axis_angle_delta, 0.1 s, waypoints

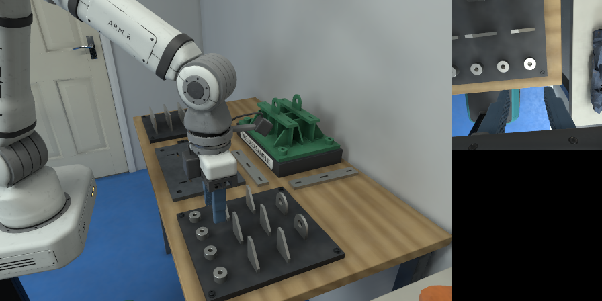R 471 -272 175, 0 0 -100, 12 -99 0, 42. Base. Camera 407 -709 527, 17 86 -48, 98 -22 -3

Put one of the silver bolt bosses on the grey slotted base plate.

position: 0.2 0.0 -4.2; rotation: 0.09 -0.11 -0.99 1.0
